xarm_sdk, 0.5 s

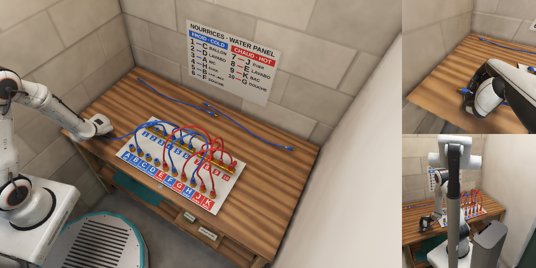R 532 37 22, 5 46 -89, 97 -25 -8, 0, tips 24 49 156, 26 80 157, 9 62 93, -14 58 83, -30 58 75. Base. Camera -137 -713 1124, 58 14 -80, 24 -97 0
arm.set_servo_cartesian([532.0, 37.2, 22.0, -174.9, -27.2, 73.4])
arm.set_gripper_position(2)
arm.move_thumb(23.6, 49.4, 155.5)
arm.move_index(25.7, 80.4, 157.0)
arm.move_middle(8.9, 61.7, 93.0)
arm.move_ring(-13.8, 58.0, 83.1)
arm.move_little(-30.4, 58.3, 75.2)
base.move(0.0, 0.0, 0.0)

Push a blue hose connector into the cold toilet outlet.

arm.set_servo_cartesian([564.6, 9.4, 46.2, -185.9, -11.4, 77.6])
arm.set_gripper_position(0)
arm.move_thumb(27.8, 74.2, 141.9)
arm.move_index(30.9, 58.5, 143.6)
arm.move_middle(8.9, 63.7, 89.8)
arm.move_ring(-14.8, 60.3, 79.9)
arm.move_little(-30.5, 59.6, 72.2)
base.move(0.2, -0.3, 0.0)
